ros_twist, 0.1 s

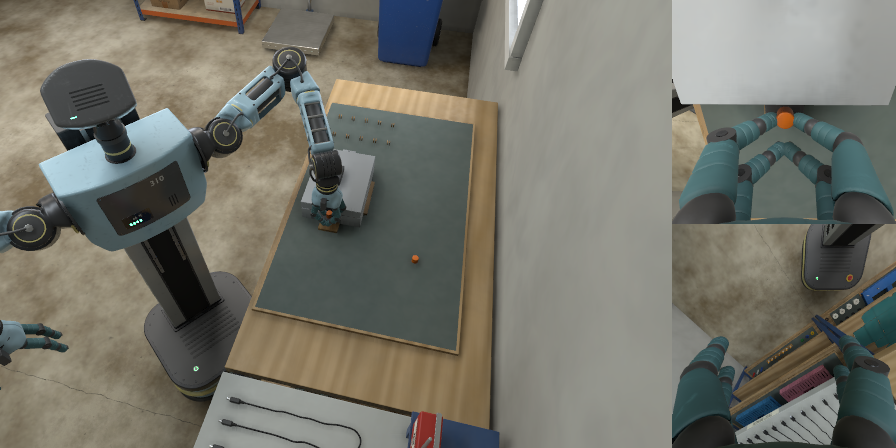R 296 -370 232, 0 0 -100, 0 100 0, 112, tips 19 -66 131, 19 66 131, -19 66 131, -19 -66 131. L 296 407 80, 0 0 -100, 79 61 0, 12, tips 18 15 130, 19 -13 130, -19 -4 130, -19 5 130. Base. Camera 949 -100 1135, -47 39 -80, 63 78 1

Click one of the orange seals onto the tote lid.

right_twist: {linear: {x: 0.000, y: 0.000, z: 0.000}, angular: {x: 0.00, y: 0.00, z: 0.00}}
right_gripper: {position: 0.112}
right_thumb: {thumb_x: 0.000, thumb_y: 0.000, thumb_z: 0.000}
right_index: {index_x: 0.000, index_y: 0.000, index_z: 0.000}
right_middle: {middle_x: 0.000, middle_y: 0.000, middle_z: 0.000}
right_ring: {ring_x: 0.000, ring_y: 0.000, ring_z: 0.000}
left_twist: {linear: {x: -0.001, y: -0.002, z: -0.022}, angular: {x: 0.00, y: 0.00, z: 0.00}}
left_gripper: {position: 0.000}
left_thumb: {thumb_x: 0.000, thumb_y: 0.000, thumb_z: 0.000}
left_index: {index_x: 0.000, index_y: 0.000, index_z: 0.000}
left_middle: {middle_x: 0.000, middle_y: 0.000, middle_z: 0.000}
left_ring: {ring_x: 0.000, ring_y: 0.000, ring_z: 0.000}
cmd_vel: {linear: {x: 0.000, y: 0.000}, angular: {z: 0.00}}
